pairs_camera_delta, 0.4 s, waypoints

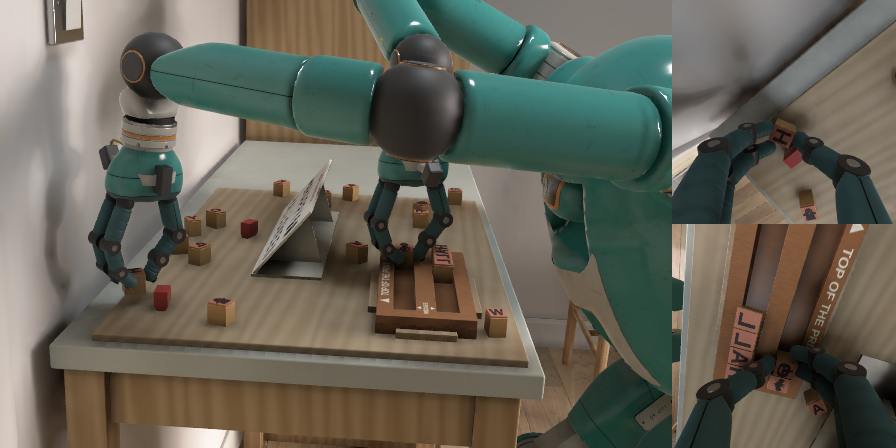R 90 32 1101, -5 96 29, -96 3 -28, 17, tips 0 -18 146, 12 15 146, -12 18 147. L -227 53 989, -14 95 28, 71 -10 69, 17, tips 0 17 146, 12 -19 147, -12 -16 146. Base. Camera 382, 3 -96 -28

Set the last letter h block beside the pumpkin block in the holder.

R: position x=+0 y=-4 z=+0 grip=+7 thumb thumb_x=+0 thumb_y=-4 thumb_z=+0 index index_x=+0 index_y=+4 index_z=+0 middle middle_x=+0 middle_y=+4 middle_z=+0 | L: position x=+0 y=+0 z=+0 grip=-15 thumb thumb_x=+0 thumb_y=-4 thumb_z=-1 index index_x=+0 index_y=+5 index_z=-1 middle middle_x=+0 middle_y=+0 middle_z=+0 | base forward=+0 left=+0 turn_left=+0.0
